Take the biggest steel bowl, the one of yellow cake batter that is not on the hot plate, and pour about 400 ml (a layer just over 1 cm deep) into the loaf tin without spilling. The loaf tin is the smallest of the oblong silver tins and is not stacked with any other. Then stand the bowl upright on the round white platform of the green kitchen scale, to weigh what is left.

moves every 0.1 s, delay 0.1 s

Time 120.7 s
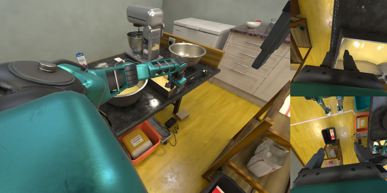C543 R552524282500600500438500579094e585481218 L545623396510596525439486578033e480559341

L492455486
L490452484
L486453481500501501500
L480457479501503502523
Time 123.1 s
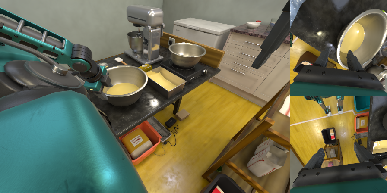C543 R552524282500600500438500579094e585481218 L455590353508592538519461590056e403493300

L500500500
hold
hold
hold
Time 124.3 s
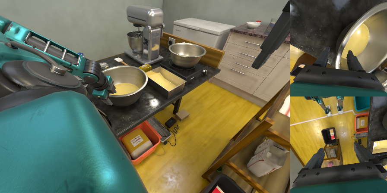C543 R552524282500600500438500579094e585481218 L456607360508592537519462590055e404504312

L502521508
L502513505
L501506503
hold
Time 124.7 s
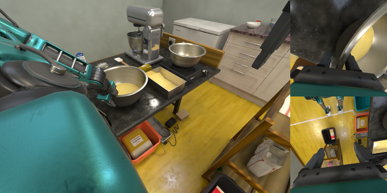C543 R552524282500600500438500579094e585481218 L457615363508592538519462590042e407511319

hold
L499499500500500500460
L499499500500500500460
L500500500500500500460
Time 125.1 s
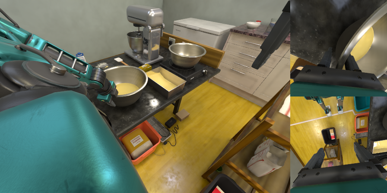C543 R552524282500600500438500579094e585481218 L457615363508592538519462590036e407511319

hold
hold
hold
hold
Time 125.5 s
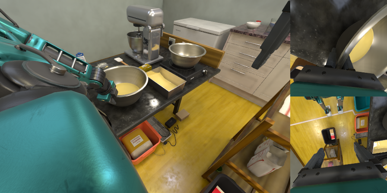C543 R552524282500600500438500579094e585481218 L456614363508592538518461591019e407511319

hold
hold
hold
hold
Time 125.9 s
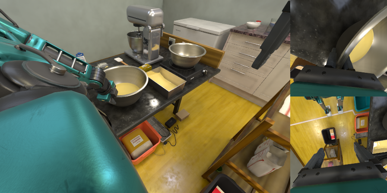C543 R552524282500600500438500579094e585481218 L456614363508592538517462591019e407511319

L501495498
L501489498e496496493
L501478500
L500469504
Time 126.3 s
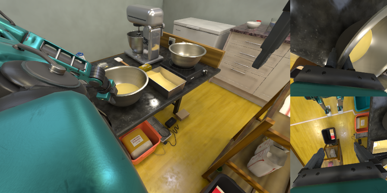C543 R552523282500600500438500579094e585481217 L456612363507593536519464591019e406510318

L495462517
L489460530
L484460538e496490486
L482469543
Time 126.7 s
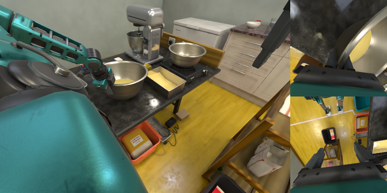C543 R552523282500600500438500579094e585481217 L454599369507595531520468593019e406502314

L482480546
L481487546
L481489546
L481491546
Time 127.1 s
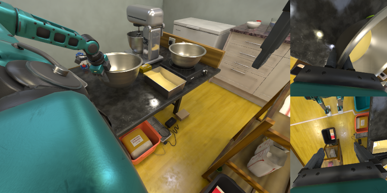C543 R552524282500600500438500579094e585481217 L446594387507595531520469593019e407504316

L481492546
L481493545
L481494545
L482496543
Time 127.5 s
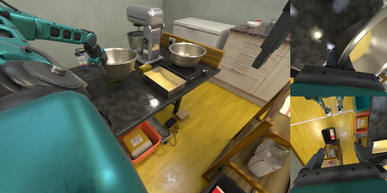C543 R552524282500600500438500579094e585481217 L438594406507595531520468593019e410513323

L485498538
L488501531
L491501522
L495499515
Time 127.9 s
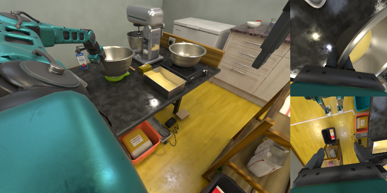C543 R552524282500600500438500579094e585481217 L432597420507595532520468593019e417523331

L498496509
hold
L500493502
L500493502508500498500
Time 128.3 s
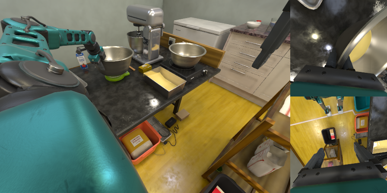C543 R552524282500600500438500579094e585481217 L431599422506594533520467592019e419526334

L500494502509500498500
L500493501508500497500
L500493501507500498500
L500492503508500498500
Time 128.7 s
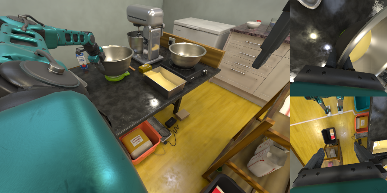C543 R552524282500600500438500579094e585481217 L431599422508593535519464591019e418525333

hold
hold
hold
L501493502507500498500
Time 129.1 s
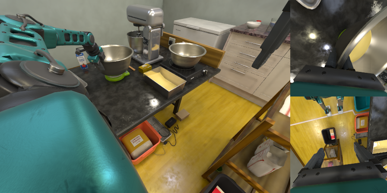C543 R552524282500600500438500579094e585481217 L431599422508593536519463591019e418525332

hold
hold
hold
hold
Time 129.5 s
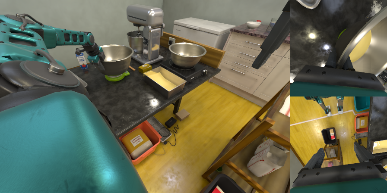C543 R552524282500600500438500579094e585481217 L431599422508593537519462591019e418524332

hold
hold
hold
hold
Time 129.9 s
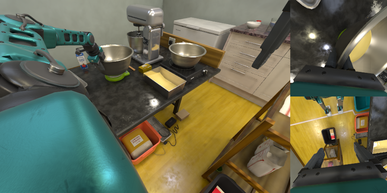C543 R552524282500600500438500579094e585481217 L431599422508593537519462591019e418524332

hold
hold
hold
L499495502507500498500
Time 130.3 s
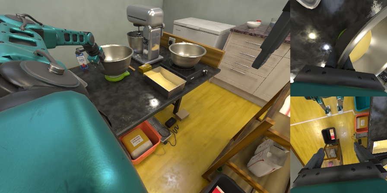C543 R552524282500600500438500579094e585481217 L431599422508593537519462591019e418524332

L497497502
L495499502507500498500
L495501502507499497500
L498503502
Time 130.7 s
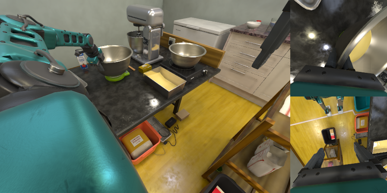C543 R552524282500600500438500579094e585481217 L430601422509592538519461590019e418525332

L499503502
L500501502
L500498502
L500497501
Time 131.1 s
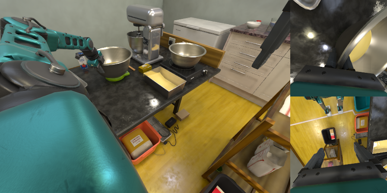C543 R552524282500600500438500579094e585481217 L429604423510592539518460590019e418526333

hold
hold
hold
hold
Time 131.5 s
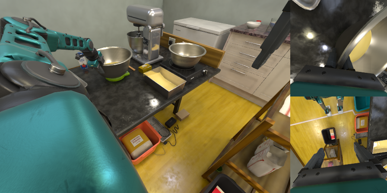C543 R552524282500600500438500579094e585481217 L429605423510591540518459590019e418526333

hold
hold
hold
hold
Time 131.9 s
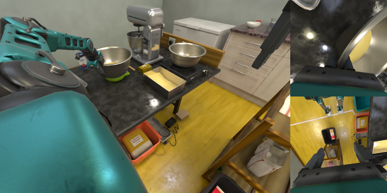C543 R552524282500600500438500579094e585481217 L429605423510591540518459589019e418526333

L501497501
L501503502498500500540
hold
hold
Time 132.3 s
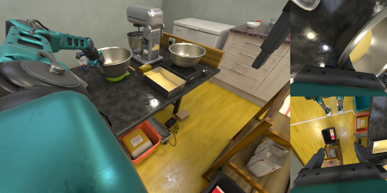C543 R552524282500600500438500579094e585481218 L429605424509592538518461590019e419527335

hold
hold
hold
hold
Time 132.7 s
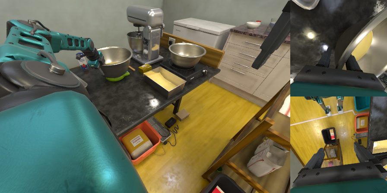C543 R552524282500600500438500579094e585481218 L429605424509592538518461590050e420528335

hold
hold
hold
hold
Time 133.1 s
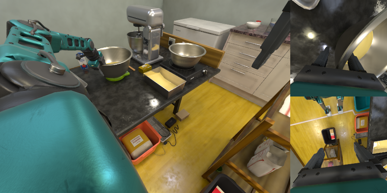C543 R552524282500600500438500579094e585481218 L429605424510592538518461590059e420528335

hold
L500499499
L500495497
L498489494
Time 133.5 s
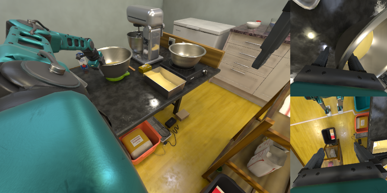C543 R552524282500600500438500579094e585481218 L429605423510592538518461590059e419527334

L497480489
L496473485
L496466484
L496462483
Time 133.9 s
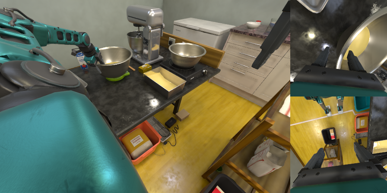C543 R552524282500600500438500579094e585481218 L428595418509592538518461590059e414521330

L495461481
L495462480500500500535
L494466476
L493469473
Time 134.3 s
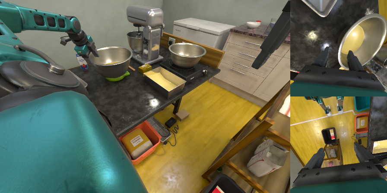C543 R552524282500600500438500579094e585481218 L426578410509592538518460590059e407510320

L493474472
L494480474
L495487480
L496492487
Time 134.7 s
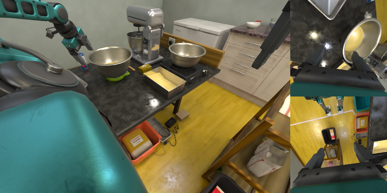C543 R552524282500600500438500579094e585481218 L423568398509592539518460590093e402501308

L498496494
hold
hold
hold
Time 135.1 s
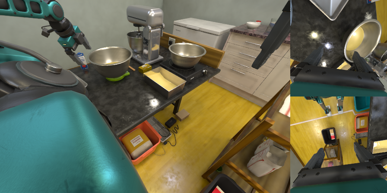C543 R552524282500600500438500579094e585481218 L422566395509592538518461590094e401500304

hold
hold
hold
hold
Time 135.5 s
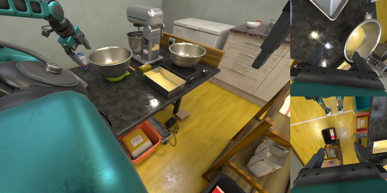C543 R552524282500600500438500579094e585481218 L422566395509592538518461590094e401500304

hold
hold
hold
hold
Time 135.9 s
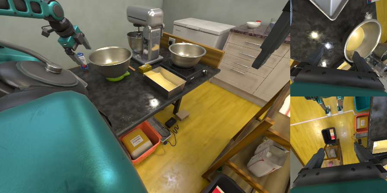C543 R552524282500600500438500579094e585481218 L422566395509592538518461590094e401500304

hold
hold
hold
hold
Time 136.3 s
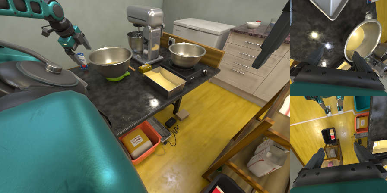C543 R552524282500600500438500579094e585481218 L422566395509592538518461590094e401500304

done
